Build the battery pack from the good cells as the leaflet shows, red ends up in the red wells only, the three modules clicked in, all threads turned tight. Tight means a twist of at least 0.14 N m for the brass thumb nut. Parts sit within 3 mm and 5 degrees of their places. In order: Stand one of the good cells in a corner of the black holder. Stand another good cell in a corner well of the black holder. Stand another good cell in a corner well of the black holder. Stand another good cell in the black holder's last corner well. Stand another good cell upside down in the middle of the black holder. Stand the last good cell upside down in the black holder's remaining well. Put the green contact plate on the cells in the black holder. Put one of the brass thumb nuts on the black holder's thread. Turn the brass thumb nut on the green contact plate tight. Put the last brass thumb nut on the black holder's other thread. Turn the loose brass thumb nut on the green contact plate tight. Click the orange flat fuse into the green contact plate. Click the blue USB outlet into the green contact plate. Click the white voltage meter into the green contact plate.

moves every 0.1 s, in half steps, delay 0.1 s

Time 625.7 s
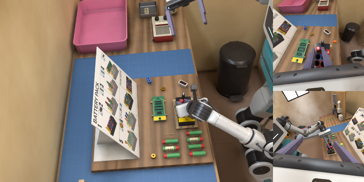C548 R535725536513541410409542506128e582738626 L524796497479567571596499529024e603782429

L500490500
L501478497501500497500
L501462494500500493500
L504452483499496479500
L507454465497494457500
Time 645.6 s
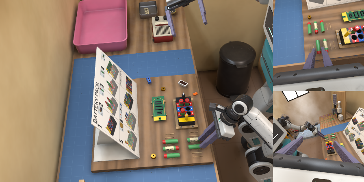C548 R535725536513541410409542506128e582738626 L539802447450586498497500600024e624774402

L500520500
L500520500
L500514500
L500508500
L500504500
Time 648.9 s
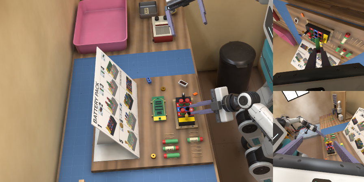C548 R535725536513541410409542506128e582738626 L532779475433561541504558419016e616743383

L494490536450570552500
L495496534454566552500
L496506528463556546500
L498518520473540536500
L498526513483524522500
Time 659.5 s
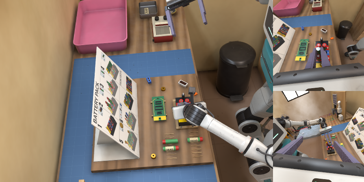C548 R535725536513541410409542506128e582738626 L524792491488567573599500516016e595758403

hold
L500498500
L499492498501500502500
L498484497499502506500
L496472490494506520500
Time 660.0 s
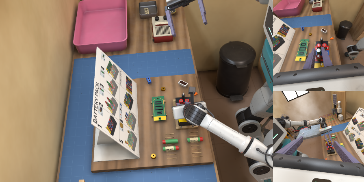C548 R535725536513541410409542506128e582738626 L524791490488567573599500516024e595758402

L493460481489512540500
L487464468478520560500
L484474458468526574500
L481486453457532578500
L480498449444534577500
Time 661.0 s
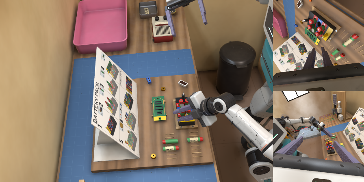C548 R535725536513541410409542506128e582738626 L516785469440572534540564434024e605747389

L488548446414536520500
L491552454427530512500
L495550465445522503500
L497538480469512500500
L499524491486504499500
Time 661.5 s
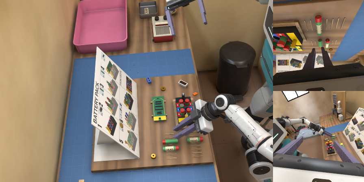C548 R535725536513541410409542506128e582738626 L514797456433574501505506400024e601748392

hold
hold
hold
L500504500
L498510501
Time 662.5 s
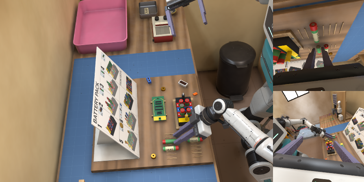C548 R535725536513541410409542506128e582738626 L513805455433574498503500400024e600751394

L500510500
hold
hold
L500500500
hold
L500500500500500500475
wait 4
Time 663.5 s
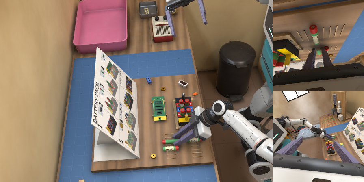C548 R535725536513541410409542506128e582738626 L514807455433575498503500400024e601751394

hold
hold
L500492500
L501482502503498501500
L502464508513494502500
L505446516526488500500
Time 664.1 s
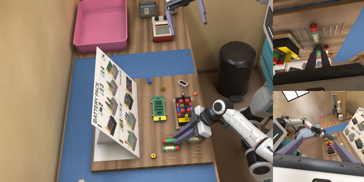C548 R535725536513541410409542506128e582738626 L514805455433574498504501400016e600751394

L510432527546478498500
L515428540564468494500
L519434547576462486500
L520442551583460479500
L521450553583460470500
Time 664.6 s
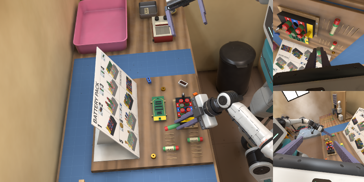C548 R535725536513541410409542506128e582738626 L517788464435574518528546416016e604748390

L522458552580462462500
L524464554577462453500
L524470551571462444500
L526476550565464437500
L526484550558466434500
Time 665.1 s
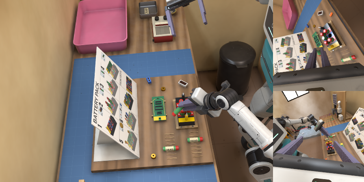C548 R535725536513541410409542506128e582738626 L523776478450570551574565483016e605749390

L526496545549468430500
L525510541539472434500
L519522531527478448500
L513532520516486465500
L506534510507494481500
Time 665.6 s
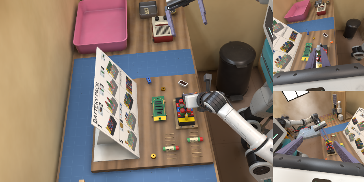C548 R535725536513541410409542506128e582738626 L530777490475567570596509526016e601755396

L502532503
L502524499
L501514497
L499508498
hold
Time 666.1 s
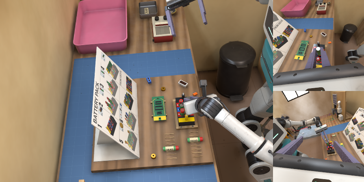C548 R535725536513541410409542506128e582738626 L530784491478566572596500529016e602758397

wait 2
L500500500
L500504500
L500512500
L500518500
L500522500
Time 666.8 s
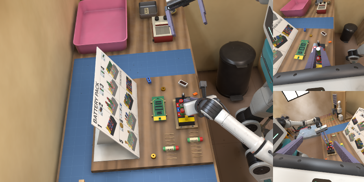C548 R535725536513541410409542506128e582738626 L530786491478567571596501529016e602758398

L500522500
L500520500
L500514500
L500506500
hold
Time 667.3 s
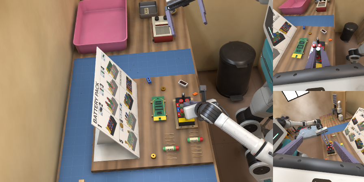C548 R535725536513541410409542506128e582738626 L530791491478567571596500529016e604760398

hold
L500500500500500500510
L500500500500500500506
hold
hold
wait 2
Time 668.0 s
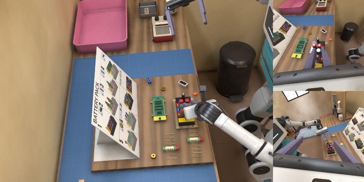C548 R535725536513541410409542506128e582738626 L530791491478567571596500529022e604760398

L500498500
L498492501
L494484501
L479476508502504499500
L458476516502510499500
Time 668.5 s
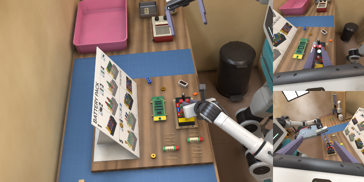C548 R535725536513541410409542506128e582738626 L529789491479567572596500528022e603760398

L430488524501516502500
L413504530503520501500
L409522532503522501500
L416540531501520502500
L430548524501514502500
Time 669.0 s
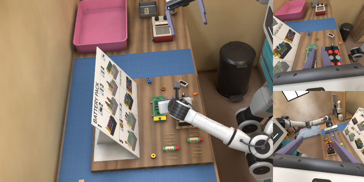C548 R535725536513541410409542506128e582738626 L508790498492565576599500511022e584758415

L446552519500510500500
L467544511498506501500
L484528505
L494516499
hold
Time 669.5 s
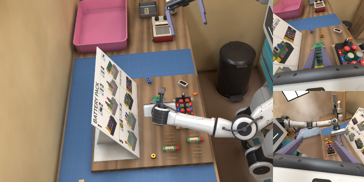C548 R535725536513541410409542506128e582738626 L498800502498564577600500503022e573754431

L499502498500500500500
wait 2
L500500500500500500540
L500500500500500500540
L500500500500500500540
L500500500500500500540
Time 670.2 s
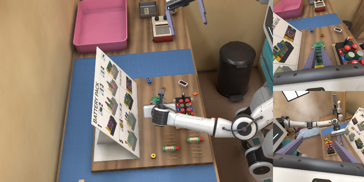C548 R535725536513541410409542506128e582738626 L498800502498564577600500503022e573754432

L500500500500500500540
L500500500500500500520
hold
L500502500
L500508500
L501514502
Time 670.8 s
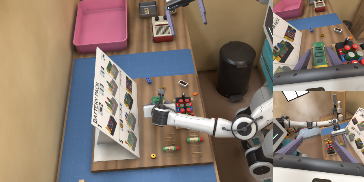C548 R535725536513541410409542506128e582738626 L498800502498564577600500503064e573754432

L501518502
L500520500
L499520498
L500516500
L500512500
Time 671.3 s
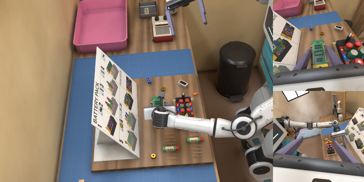C548 R535725536513541410409542506128e582738626 L498805502498564577600500503064e573755433

hold
hold
L500500500500500500460
L500500500500500500460
L500500500500500500460
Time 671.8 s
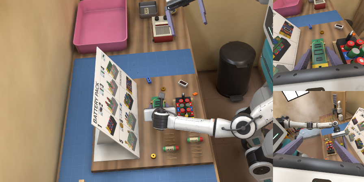C548 R535725536513541410409542506128e582738626 L498807502498564577600500503062e573756434

L500500500500500500490
L500500500500500500490
L500494500500500500490
L502484499
L510464496
L520444495
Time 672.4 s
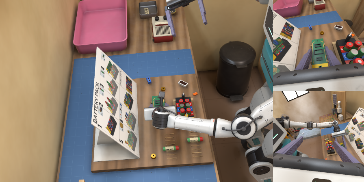C548 R535725536513541410409542506128e582738626 L499804502498564576600500503055e573756433

L539426488
L558416481
L577428476e545510428
L589448473e556514430
L585476474
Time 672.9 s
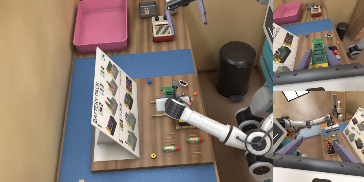C548 R535725536513541410409542506128e582738626 L514785497497565576600501504055e581756417

L568502477
L543516485
L520516495
L508510498
L502506499
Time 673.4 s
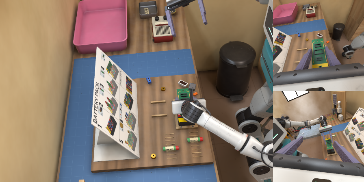C548 R535725536513541410409542506128e582738626 L527786493498564577600500503055e592759406

hold
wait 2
L500500500
L500504500
L500508500
L500510500
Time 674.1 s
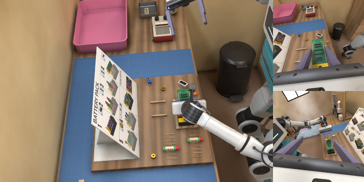C548 R535725536513541410409542506128e582738626 L527787493498564577600500503055e593759406

L500510500
L500512500
L500512500
L500510500
L500510500
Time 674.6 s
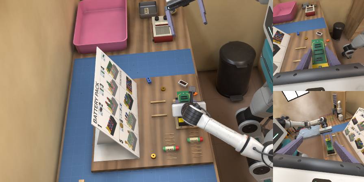C548 R535725536513541410409542506128e582738626 L527790493498564577600500503055e593760406

L500508500
L500506500
hold
hold
L499500498500500500510
L499500498500500500506
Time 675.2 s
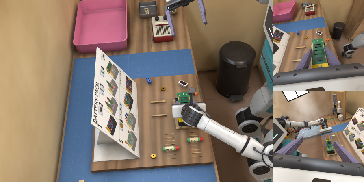C548 R535725536513541410409542506128e582738626 L527792493498564577600500503055e594761406

hold
hold
hold
hold
L500496500
L500490500
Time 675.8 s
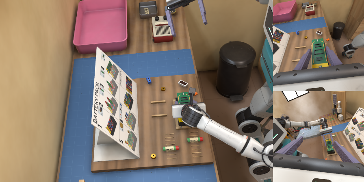C548 R535725536513541410409542506128e582738626 L527792493498564577600500503061e594761406

L494480494500496500500
L485470483498490501500
L471470461498482501500
L451478436497470499500
L435490413494460499500
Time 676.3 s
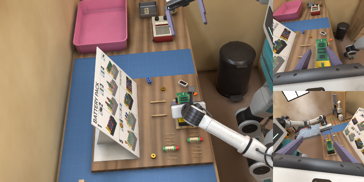C548 R535725536513541410409542506128e582738626 L522785487489565575599500514061e594758404

L425504401494454499500
L422518396494452499500
L423528394493450497500
L426534395495452496500
L430542397496454498500
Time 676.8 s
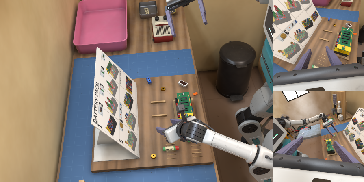C548 R535725536513541410409542506128e582738626 L502789459461569560583500555061e599754397

L438548411494460499500
L454548432496468498500
L469540458497478499500
L485528479
L495514491498496501500
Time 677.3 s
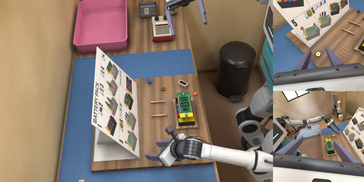C548 R535725536513541410409542506128e582738626 L489801440446572545564500577061e599755397

hold
hold
hold
L499506503500500500469
L499512503
L501518502
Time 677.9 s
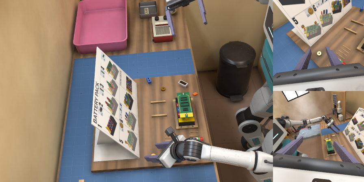C548 R535725536513541410409542506128e582738626 L489802439446572544563500578061e599756398

L500520500
L500518500
L498510501
L500504500
L500500500
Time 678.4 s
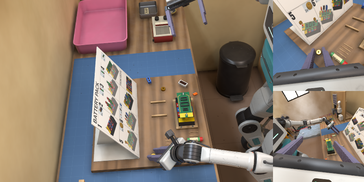C548 R535725536513541410409542506128e582738626 L489806440446572544563500578030e599757399

hold
hold
L500500500499500498470
hold
L500500500500500500500
hold
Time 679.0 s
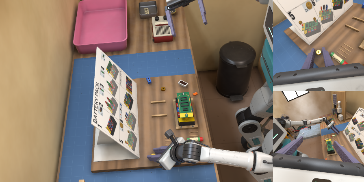C548 R535725536513541410409542506128e582738626 L488807440446572543563500578021e599757399

hold
hold
L501496502
L505488504500502500500
L515476517500504500500
L532460532500508500500
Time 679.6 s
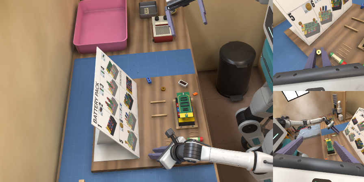C548 R535725536513541410409542506128e582738626 L489805440446572544564500577019e599757398

L549452550500512500500e522494482
L564446566502518499500
L575450576502520499500
L580450580502520499500
L582456581502522499500
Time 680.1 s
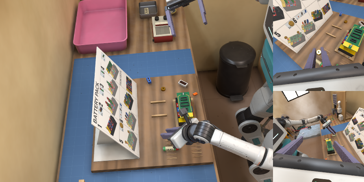C548 R535725536513541410409542506128e582738626 L505791457453572551573501568019e605754393

L582462581502522499500
L574470574502520499500
L560482559500516500500
L541494543500512500500
L522504524
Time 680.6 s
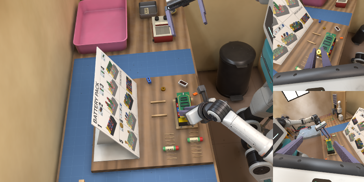C548 R535725536513541410409542506128e582738626 L525783476462572558584501554019e607752391

L508504509
L501502502502502499500
L500500500
hold
hold
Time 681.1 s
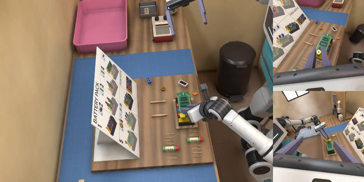C548 R535725536513541410409542506128e582738626 L526784478464572559585500552019e607753391

L500502500
L500504500
L500506500
L500508500498500501500
L500510500
L500510500
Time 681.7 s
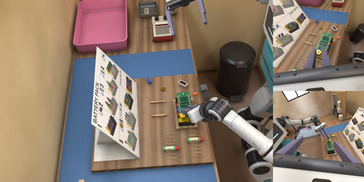C548 R535725536513541410409542506128e582738626 L526785478463572559585500552019e607753392

L500510500
L500508500
L500504500
hold
hold
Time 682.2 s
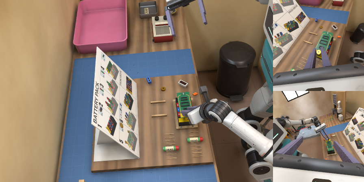C548 R535725536513541410409542506128e582738626 L526787478463572559585501552019e608754392

hold
hold
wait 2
L500500500500498500510
hold
hold
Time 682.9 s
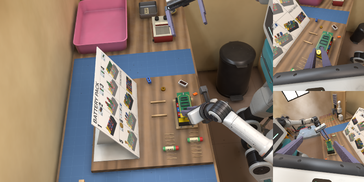C548 R535725536513541410409542506128e582738626 L526787478463572559585501553019e608754392

hold
hold
hold
L500500500496500498500
L500502500488502491500
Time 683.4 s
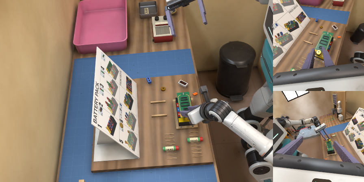C548 R535725536513541410409542506128e582738626 L527787478463572558585501553029e608754392

L500504500473502483500
L501504497454500472500
L502506496442498463500
L503506493438496461500
L505504492444496466500e400448590
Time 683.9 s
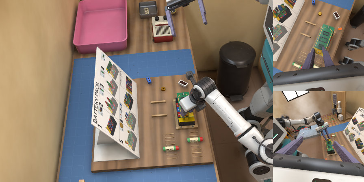C548 R535725536513541410409542506128e582738626 L527789478484595527585499553029e588751404

L505500492459496476500e433446562
L503500493474496485500e464462536
hold
hold
L500500500
